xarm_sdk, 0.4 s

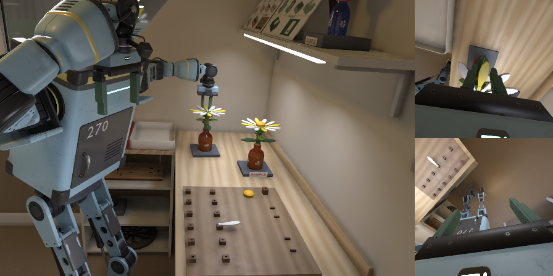R 303 -206 519, 0 0 -100, 0 -100 0, 110. L 120 801 240, -3 0 -100, 85 52 -2, 29. Base. Camera 760 -807 733, -33 87 -36, 92 38 7
right.set_servo_cartesian([302.7, -205.6, 519.4, -179.9, -0.1, 0.0])
right.set_gripper_position(850)
left.set_servo_cartesian([120.1, 801.0, 239.6, -178.8, -0.8, 121.5])
left.set_gripper_position(227)
base.move(0.0, 0.0, 0.0)

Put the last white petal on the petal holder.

right.set_servo_cartesian([302.4, -205.5, 519.6, -179.9, -0.1, 0.0])
left.set_servo_cartesian([126.0, 792.2, 268.2, -178.9, -0.9, 120.0])
left.set_gripper_position(203)
base.move(0.0, -0.1, 0.0)
